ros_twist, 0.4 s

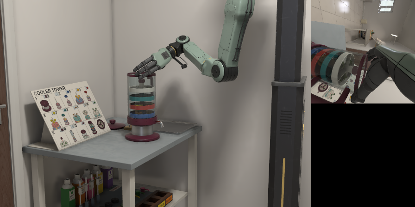R 575 -119 319, 81 14 -56, -15 99 2, 115, tips 16 -21 143, 28 132 146, 6 132 148, -16 125 146. Camera -238 1842 548, 35 -92 -17, -93 -36 -1

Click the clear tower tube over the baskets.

twist: {linear: {x: -0.002, y: -0.001, z: 0.000}, angular: {x: -0.07, y: 0.00, z: -0.02}}
gripper: {position: 0.115}
thumb: {thumb_x: 0.004, thumb_y: -0.002, thumb_z: 0.000}
index: {index_x: 0.000, index_y: 0.000, index_z: 0.000}
middle: {middle_x: 0.000, middle_y: 0.000, middle_z: 0.000}
ring: {ring_x: 0.000, ring_y: 0.000, ring_z: 0.000}
